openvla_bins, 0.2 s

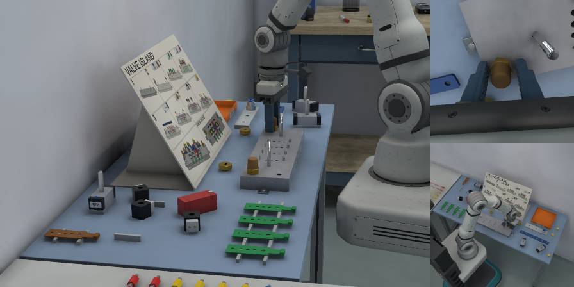R 145 -46 1827, 2 95 31, -38 29 -88, 34. Camera 566, -2 -95 -31

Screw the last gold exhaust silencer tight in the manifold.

128 128 128 126 53 104 79
